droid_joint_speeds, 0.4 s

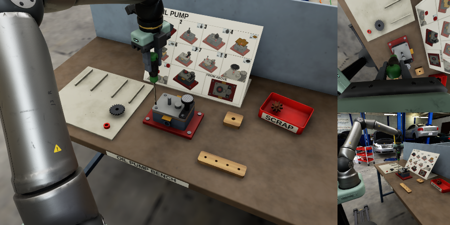R joints -52 37 -57 90 33 70 97, 564 130 254, 0 0 -100, 95 -30 0, 33. Torso joints 587. Camera -47 -217 741, 64 31 -70, 43 -90 -1

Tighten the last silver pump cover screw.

[0.30, -0.18, 0.42, -0.12, -0.33, 0.01, -1.89, 0.99, -0.002]
